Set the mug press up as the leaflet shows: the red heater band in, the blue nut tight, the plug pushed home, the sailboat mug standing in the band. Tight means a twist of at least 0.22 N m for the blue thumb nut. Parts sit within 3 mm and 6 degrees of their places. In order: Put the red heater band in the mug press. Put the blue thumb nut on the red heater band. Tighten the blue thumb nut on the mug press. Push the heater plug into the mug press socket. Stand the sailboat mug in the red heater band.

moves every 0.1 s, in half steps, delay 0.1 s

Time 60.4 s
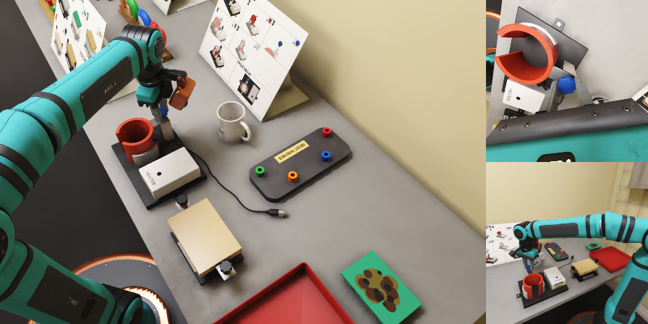C555 R443693428500600500526500597030

hold
hold
hold
hold
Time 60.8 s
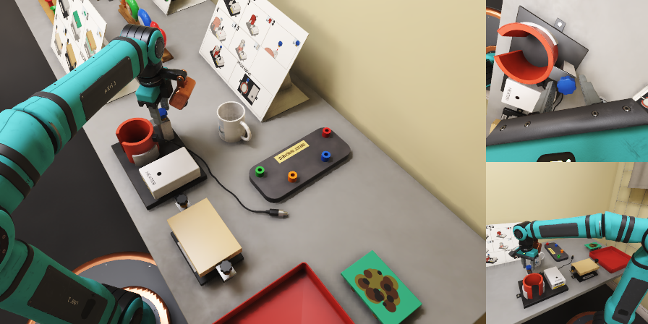C555 R443693428500600500523500597046

hold
R499476496
R503456495
R515440484503500497500
R532444470505500495500
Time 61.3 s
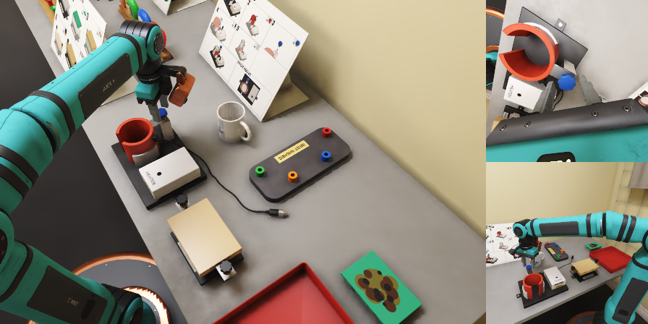C555 R444688427500600500523500597046

R557464447509500487500
R582486431514500480497
R598508419521500474500
R605520415527500473495
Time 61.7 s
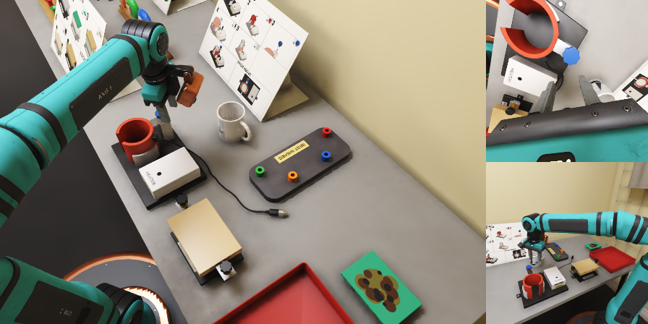C555 R456684417509599508523490597043

R605528414528500479500
R603532413525500486500
R603536411516500490500
R603538409506500488500
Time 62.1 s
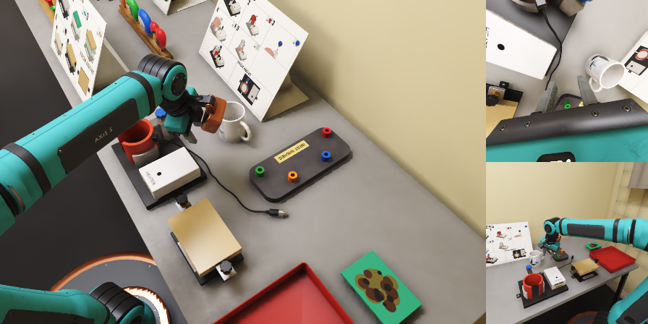C555 R474689403517596523521474594040

R604542407492502481500
R604542404478504472497
R606542402466508456500
R608542400458510445500
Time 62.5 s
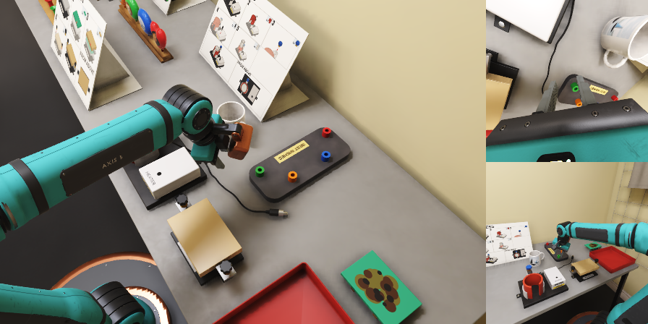C555 R492697387530594514519480596037

R605540405456512433500
R600538411458512431500
R588536423465508436500
R576536435474506446500
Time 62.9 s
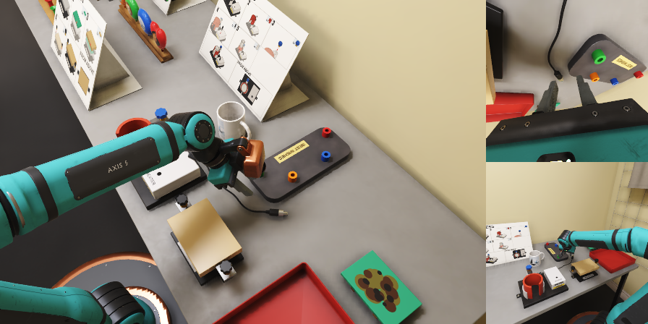C555 R509704371563577490521496598037

R555536453484502463500
R536534468491502477500
R517522484
hold
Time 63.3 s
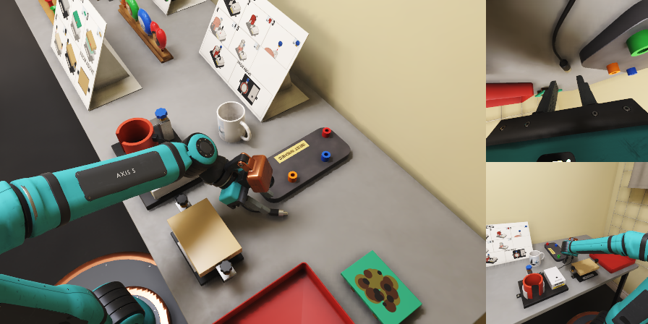C555 R517710364575565484522499598037

R500502498
hold
hold
R503510495498500500500
R508522490
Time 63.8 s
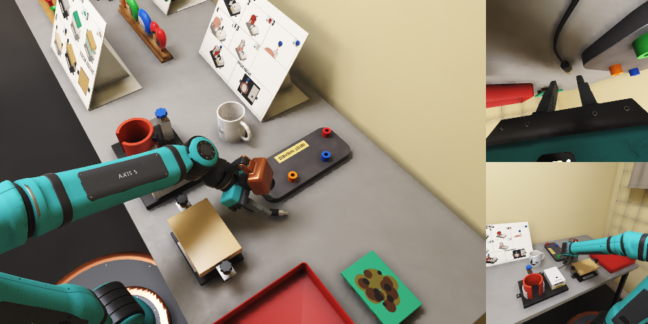C555 R518710364575564483522499598037

R514534489
R518538490
R515534494
R511528495
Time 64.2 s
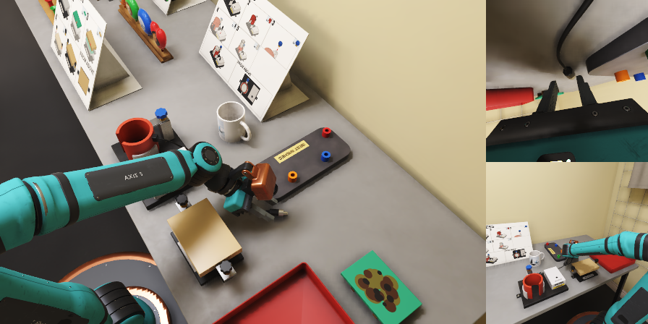C555 R520716363575564483522500598037

R506518499
hold
hold
R498496498500502500463
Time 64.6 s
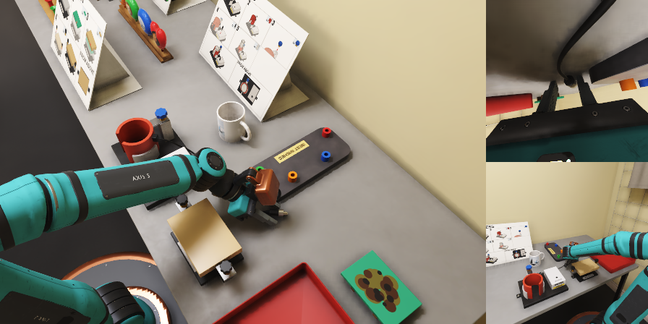C555 R522719363575564483522500598037

hold
hold
hold
hold
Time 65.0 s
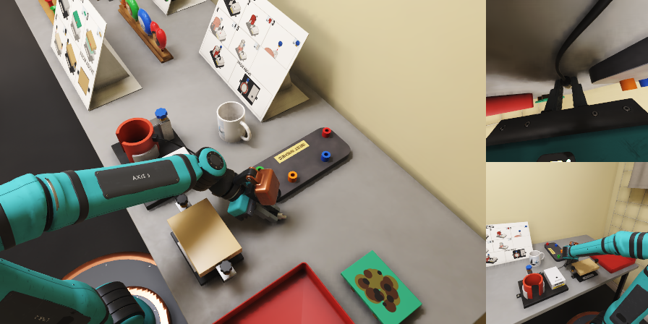C555 R521719362574564482523500597018

hold
R500478500
R498456500500498502500
R490426502502498508500
R479410505504496518500
R458406514508492535500
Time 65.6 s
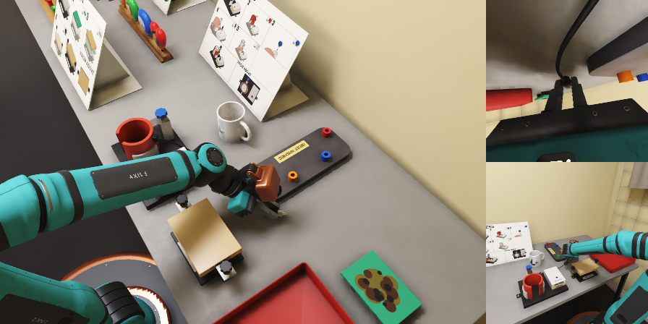C555 R521711363573566483522500598018

R433412521510488553500
R405434533512486567500
R384454541513484575500
R370474547511482577500
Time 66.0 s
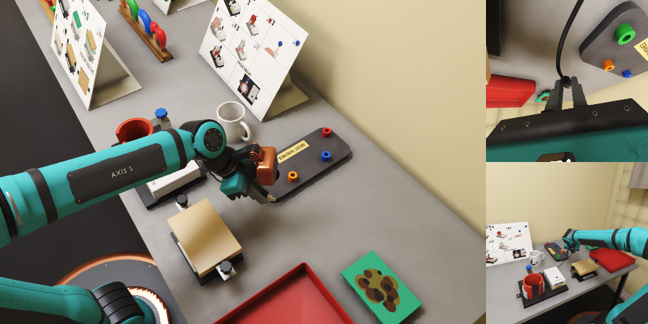C555 R509698366551586491516501599018

R363484547510482579500
R358490545508482580500
R357490543505484582500
R358488541503484582500
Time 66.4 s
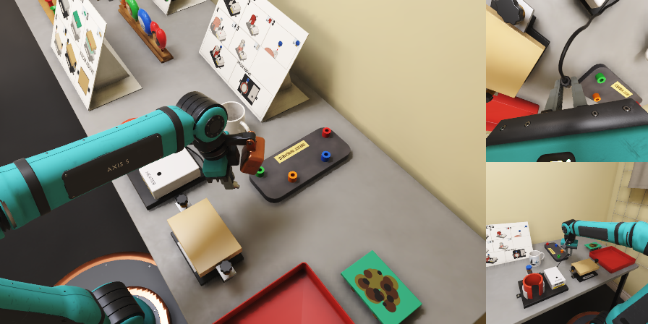C555 R486695374509600499505500600018

R359486540501484582500
R361484538499482582500
R364484539497482580500
R375492534496486570500
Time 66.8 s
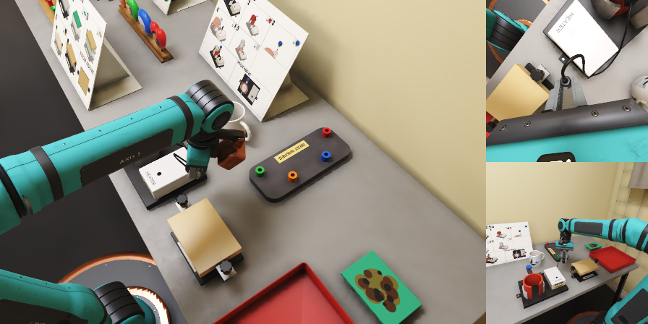C555 R463693381463593499495499600018

R392504529494490556500
R422516519495494536500
R451526511496496520500
R477522506
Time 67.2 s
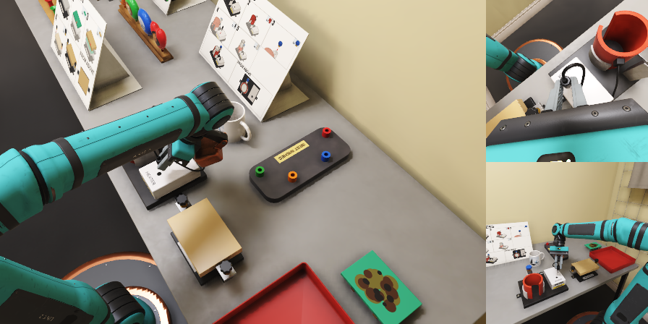C555 R446694386437578493488499599018

R490514501500500504500
hold
R498500498
hold
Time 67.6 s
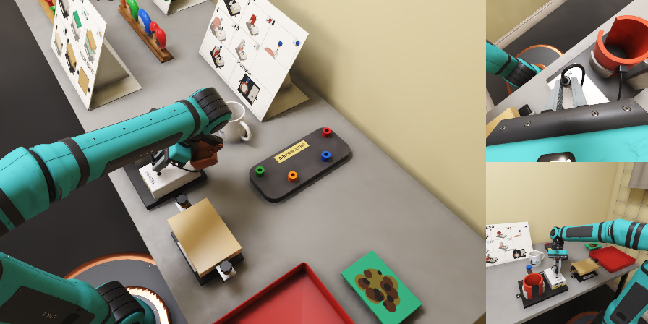C555 R444696387435576493488499599018

hold
R500502500
R500508500498502498500
R500512502
R498512500
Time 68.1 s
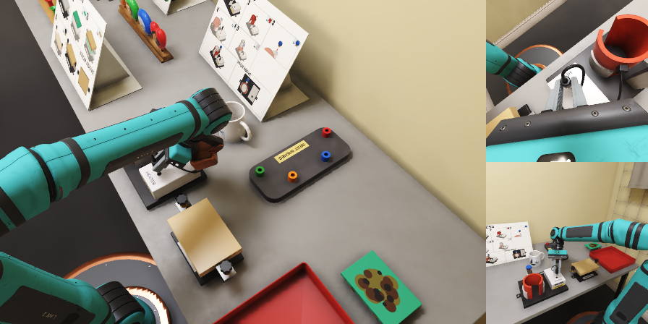C555 R444697387436576493489500599018

R498512500
R498512498
R500514500
R500512500
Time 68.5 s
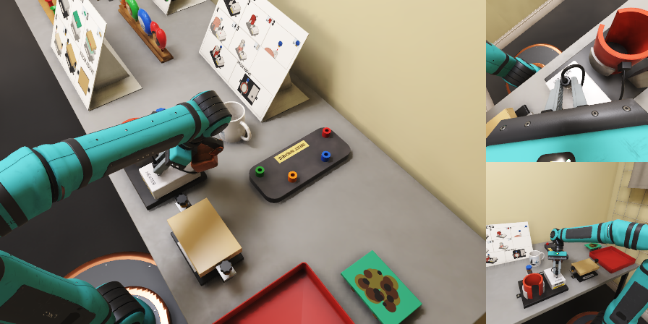C555 R444700387436576493489500599018

R500514498
R500514498
R500516498
R500518498
